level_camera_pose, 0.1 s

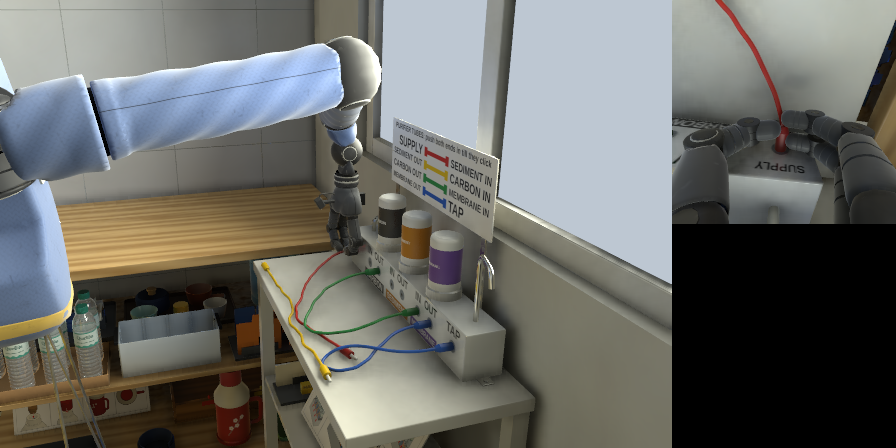R 25 594 1477, 0 100 0, -38 0 92, 2, tips 0 -15 159, 15 6 159, -15 13 160. Base. Camera 641, 0 33 94, 100 0 0
R506649619500600500462500592002t500500500i500500500m500500500 B500500500

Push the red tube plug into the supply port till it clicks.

R506648619499600500462500592000t500511493i500495496m500490495
